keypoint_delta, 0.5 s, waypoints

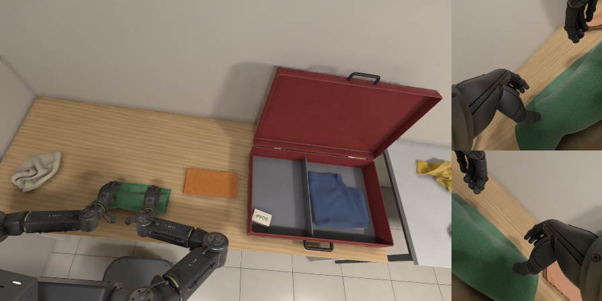R -215 1114 301, -1 94 33, -2 -33 94, 52, tips 12 7 104, 18 71 105, 4 72 105, -10 72 102, -23 74 92. L -373 1115 313, 6 94 32, -16 33 -93, 52, tips 12 -7 105, 17 -72 105, 3 -72 105, -10 -72 102, -23 -74 91. Base. Camera 1965, 11 89 45, 99 -12 0

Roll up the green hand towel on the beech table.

R500500493499501501499495509t500500500i500500500m500500500r500500500 L499499493501499510500499501t500499500i500500500m500500500r500500500 B500500500
